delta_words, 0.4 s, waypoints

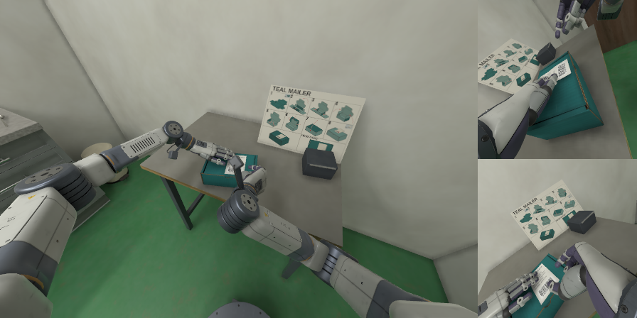R 21 401 378, -37 46 81, 92 8 38, 18, tips 15 24 124, 15 70 125, 7 44 72, -10 41 65, -22 39 59. L -111 503 490, 18 98 2, -98 18 -7, 30, tips 55 -104 74, 27 -143 98, 5 -155 100, -18 -145 98, -39 -120 88. Base. Head 0 43. Camera 1342, 0 68 73, 100 0 0

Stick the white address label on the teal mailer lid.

R right 66 up 17 away 14 tipaway 3 ccw 7 tipright 15 open 22t500481500i500519500m500499502r500499501l501501500 L left 2 down 7 tipnear 1 tipleft 2 close 15t500500500i501501501m497510510r500502502l499498496 B500500500
